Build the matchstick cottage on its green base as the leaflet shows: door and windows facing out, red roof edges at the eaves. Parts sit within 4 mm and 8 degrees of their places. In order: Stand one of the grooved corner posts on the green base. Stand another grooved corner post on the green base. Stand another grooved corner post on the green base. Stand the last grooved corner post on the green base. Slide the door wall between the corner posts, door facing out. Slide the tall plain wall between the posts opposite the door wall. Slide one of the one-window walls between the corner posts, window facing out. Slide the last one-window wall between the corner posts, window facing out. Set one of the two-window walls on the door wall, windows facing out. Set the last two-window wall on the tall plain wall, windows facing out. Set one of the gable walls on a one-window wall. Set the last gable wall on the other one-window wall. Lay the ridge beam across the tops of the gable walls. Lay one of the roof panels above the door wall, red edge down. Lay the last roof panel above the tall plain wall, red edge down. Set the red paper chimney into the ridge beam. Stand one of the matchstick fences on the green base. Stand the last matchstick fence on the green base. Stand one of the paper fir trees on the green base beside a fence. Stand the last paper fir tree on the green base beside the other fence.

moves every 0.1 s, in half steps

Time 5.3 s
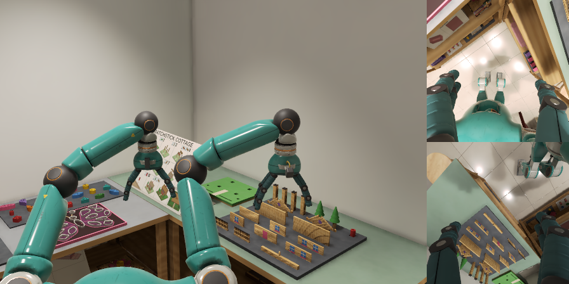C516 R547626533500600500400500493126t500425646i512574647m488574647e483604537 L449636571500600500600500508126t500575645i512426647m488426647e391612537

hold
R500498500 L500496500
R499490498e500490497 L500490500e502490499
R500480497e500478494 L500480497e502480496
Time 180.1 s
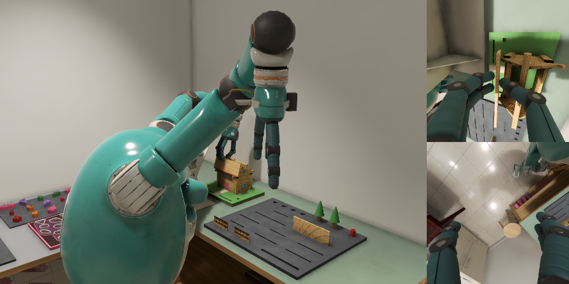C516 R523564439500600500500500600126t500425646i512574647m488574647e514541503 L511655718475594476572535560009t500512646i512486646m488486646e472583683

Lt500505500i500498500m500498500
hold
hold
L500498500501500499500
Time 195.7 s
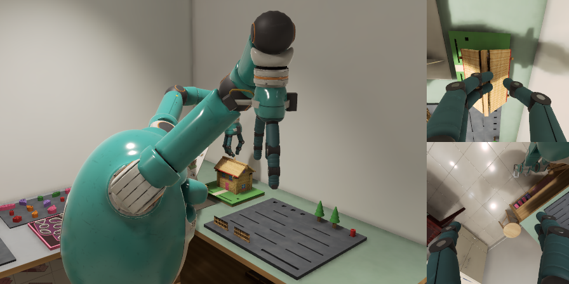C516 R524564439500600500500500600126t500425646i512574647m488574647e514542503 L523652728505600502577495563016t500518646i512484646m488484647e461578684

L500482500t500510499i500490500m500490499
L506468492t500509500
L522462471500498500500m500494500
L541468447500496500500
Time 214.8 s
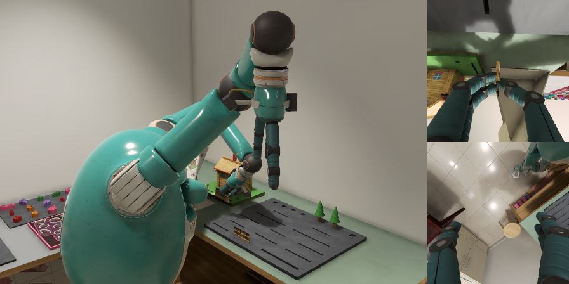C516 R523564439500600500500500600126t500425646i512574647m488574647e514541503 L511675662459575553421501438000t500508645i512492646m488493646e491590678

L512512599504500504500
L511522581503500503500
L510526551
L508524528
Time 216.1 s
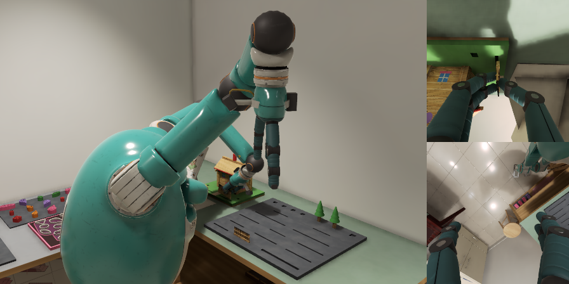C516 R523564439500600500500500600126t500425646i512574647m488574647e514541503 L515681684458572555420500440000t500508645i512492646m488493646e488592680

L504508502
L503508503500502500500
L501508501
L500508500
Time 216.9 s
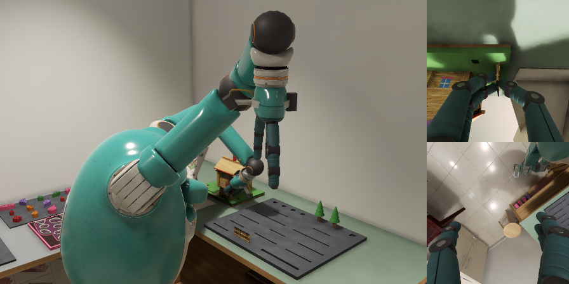C516 R524564439500600500500500600126t500425646i512574647m488574647e514541503 L515684684459572557419500442000t500508645i512492646m488493646e489593679

L501506499494500494500
L499504501490500493500
L497504503490500493500
L497506503490500493500
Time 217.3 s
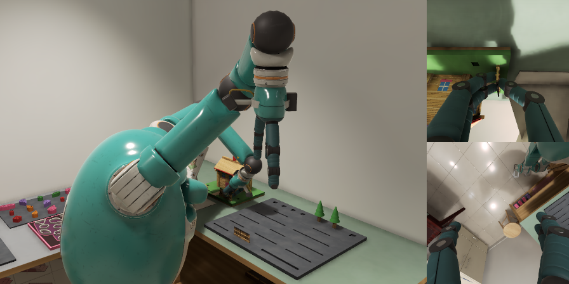C516 R523564439500600500500500600126t500425646i512574647m488574647e514541503 L515685684462576553419500442000t500508645i512492646m488493646e486592680

L498506504493500493500
L498506504496500496500
hold
L500500500
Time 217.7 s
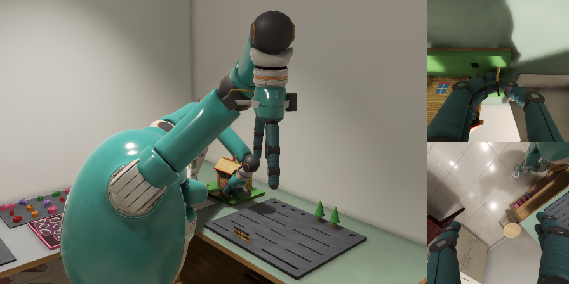C516 R523564439500600500500500600126t500425646i512574647m488574647e514541503 L515686685465579550419501442000t500508645i512492646m488493646e484591681

Lt500488495i500510496
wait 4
Lt500489495
Lt500494498i500505498m500505498
Lt500501500i500499500m500499500
Lt500502500i500498500m500498500
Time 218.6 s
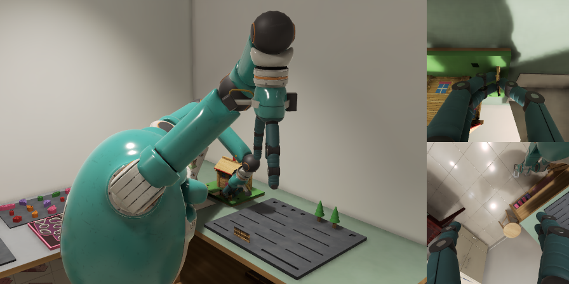C516 R523564439500600500500500600126t500425646i512574647m488574647e514541503 L515686685465579550419501441001t500510646i512491647m488492647e484591681

Lt500503500i500497500m500497500
Lt500503500i500496500m500496500
Lt500508500i500492500m500491500
Lt500510500i500490500m500489500
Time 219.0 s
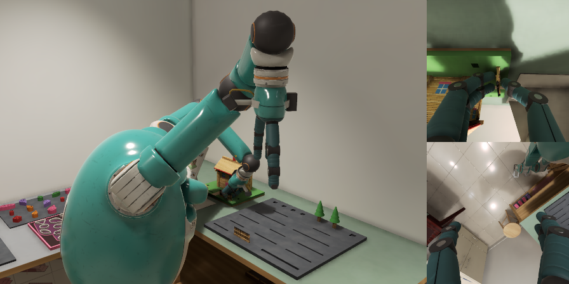C516 R523564439500600500500500600126t500425646i512574647m488574647e514541503 L515686685465579550419501441013t500515646i512485646m488486647e484591681

hold
hold
hold
hold
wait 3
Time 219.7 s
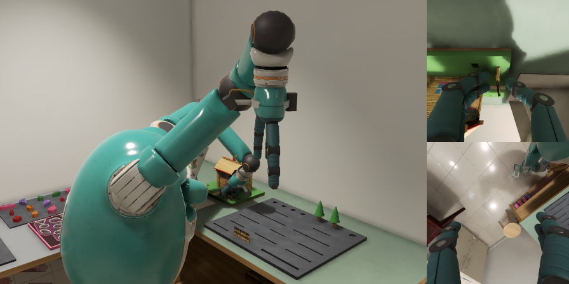C516 R523564439500600500500500600126t500425646i512574647m488574647e514541503 L515686685465579550419501441025t500522646i512479646m488479647e484591681

L500492497
L502478493
L505458485
L508440476
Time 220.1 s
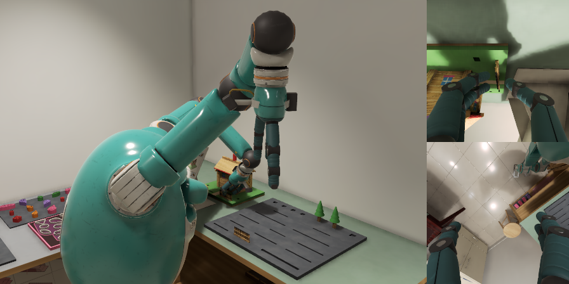C516 R524564439500600500500500600126t500425646i512574647m488574647e514541503 L516681683465579550419501442025t500522646i512479646m488479647e483589681

L508428459
L506424436497500497500
L501434414496498496500
L494454398496498496500
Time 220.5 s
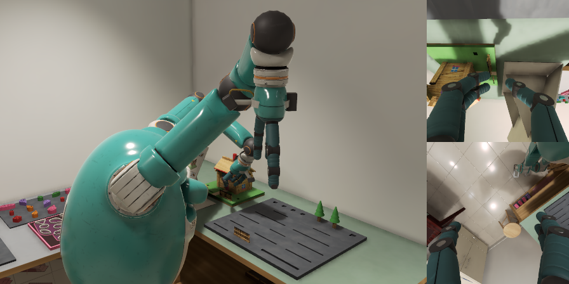C516 R523564439500600500500500600126t500425646i512574647m488574647e514541503 L516665667467581548419502441026t500522646i512479646m488479647e482585681

L491476389493498496500
L489492387493498496500e551502479
L493500385494498494500
L500504384494498494500
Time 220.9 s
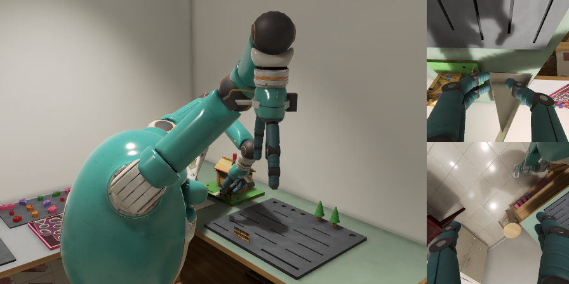C516 R524564439500600500500500600126t500425646i512574647m488574647e514542503 L515663643470584545420503441026t500522646i512479646m488479647e493585676

L510508386494498494500
L517514387493498496500
L527518389493498496500e582522433
L535520392494498494500
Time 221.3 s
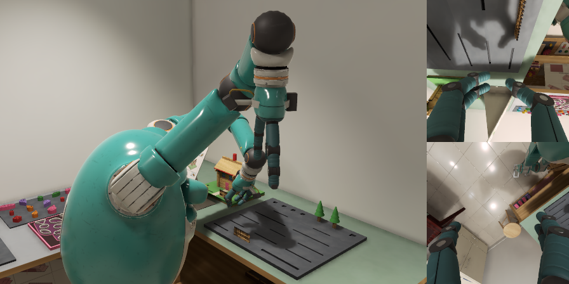C516 R523564439500600500500500600126t500425646i512574647m488574647e514542503 L519666619473587541420504439026t500522646i512479646m488479647e510591664

L541522395493498493500
L542526396494498494500
L540528409494498494500
L533532424
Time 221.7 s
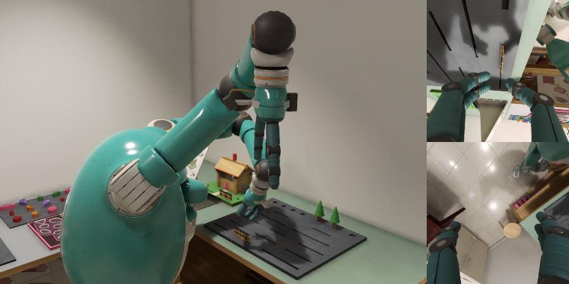C516 R524564439500600500500500600126t500425646i512574647m488574647e514541503 L528672598476589538422505438026t500522646i512479646m488479647e524597647

L521536452
L508534482
L500526497
hold
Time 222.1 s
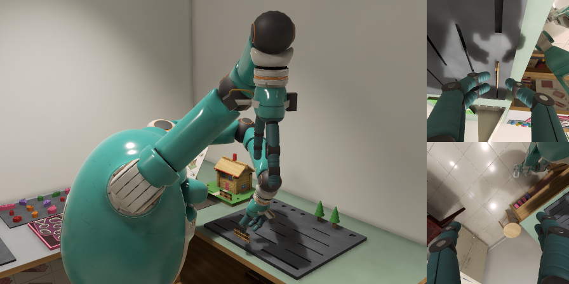C516 R524564439500600500500500600126t500425646i512574647m488574647e514541503 L529678594476590537422505438026t500522646i512479646m488479647e528602641

hold
hold
L497516508499502499500t500494500i500505500m500505500
L495532518
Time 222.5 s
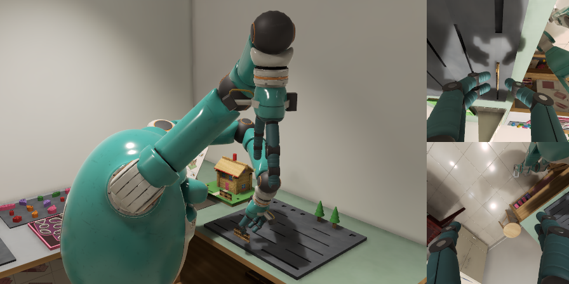C516 R523564439500600500500500600126t500425646i512574647m488574647e514541503 L529680595477590537421505439021t500519646i512481647m488481647e527603642

L491538520t500494500m500505500e495512513
L493532515t500494500i500505500m500506500
L494520508t500494500i500505500m500505500
Lt500494500i500505500m500506500
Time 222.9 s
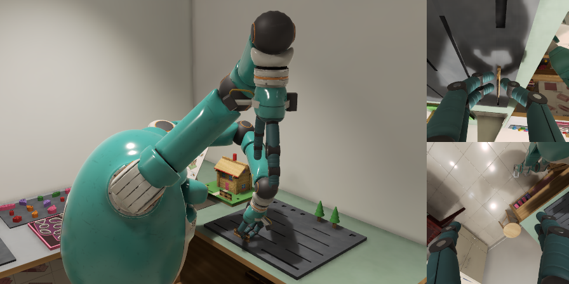C516 R524564439500600500500500600126t500425646i512574647m488574647e514541503 L528686597477590537421505439008t500512646i512486647m488487647e526605644

Lt500494500i500505500m500506500
L500500500t500494500i500505500m500506500
Lt500498500i500505500m500506500
Lt500500499i500502500m500501499
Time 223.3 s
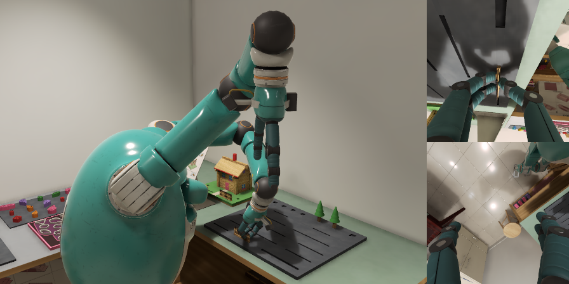C516 R523564439500600500500500600126t500425646i512574647m488574647e514541503 L528686597477590537421505439001t500509647i512490647m488491648e526605644

Lt500493496i500503498m500505497
Lt500487494i500506497m500508496
Lt500484493i500509496m500511496
hold
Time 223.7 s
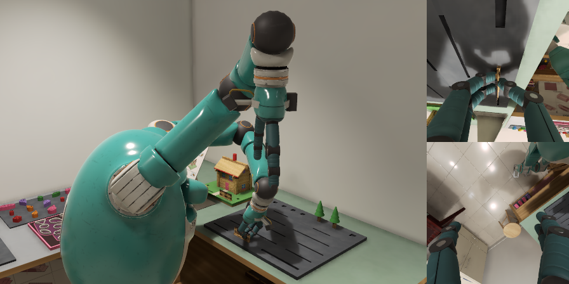C516 R523564439500600500500500600126t500425646i512574647m488574647e514541503 L528686597477590537421505439000t500507645i512491646m488491647e526605644

Lt500490495i500507497m500509496
Lt500497499i500502499m500503499
Lt500501500i500499500m500499500
Lt500502500i500498500m500498500
Lt500503500i500497500m500497500
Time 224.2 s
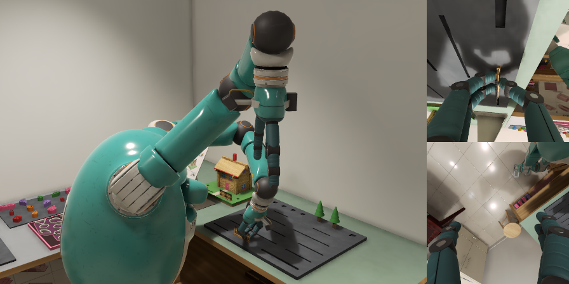C516 R523564439500600500500500600126t500425646i512574647m488574647e514541503 L528686597477590537421505439002t500509646i512489647m488489647e526605644

Lt500504500i500496500m500496500
Lt500513499i500489500m500489499
Li500492500m500491499
Lt500508500i500494500
